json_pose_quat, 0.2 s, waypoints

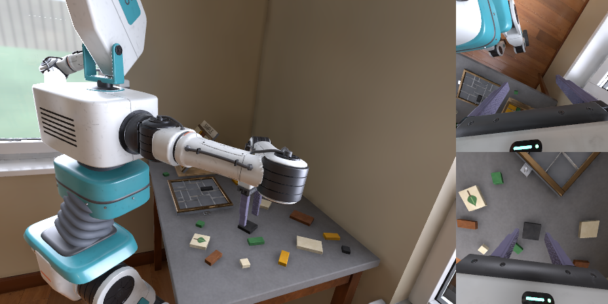R 320 -388 47, 0 0 -100, 100 -8 0, 70. L 260 239 272, 0 0 -100, 0 100 0, 128. Base. Camera -354 -678 548, 81 48 -35, 54 -84 9
{"right": {"position": [0.320, -0.388, 0.047], "rotation": [0.000, 0.734, 0.680, 0.002], "gripper": 0.070}, "left": {"position": [0.260, 0.239, 0.272], "rotation": [0.001, 0.000, -1.000, 0.001], "gripper": 0.128}, "base": [0.000, 0.000, 0.000]}

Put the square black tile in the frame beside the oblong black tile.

{"right": {"position": [0.320, -0.389, 0.043], "rotation": [0.001, 0.733, 0.680, -0.001]}}
